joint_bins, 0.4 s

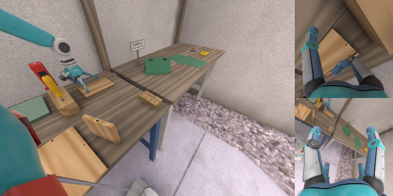R joints 37 66 17 104 -58 92 -110, 397 -327 1435, 27 85 -46, 94 -34 -6, 126, tips 0 -73 123, 72 0 123, 0 72 123, -72 0 123. L joints 20 82 -59 75 93 -49 -12, 311 634 907, 0 1 -100, -99 11 0, 61, tips 0 -23 85, 78 0 121, 0 -98 107, -78 0 121. Torso joints 642. Base. Head 35 42. Camera 144 48 1243, 61 43 -67, 57 -82 0

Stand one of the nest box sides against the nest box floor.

128 128 128 128 128 128 128 255 128 128 128 128 128 128 128 128 128 128 128 128 127 114 128 111 129 131 116 125 128 128 128 128 128 128 128 128 128 128 128 128 128 128 128 128 128 128
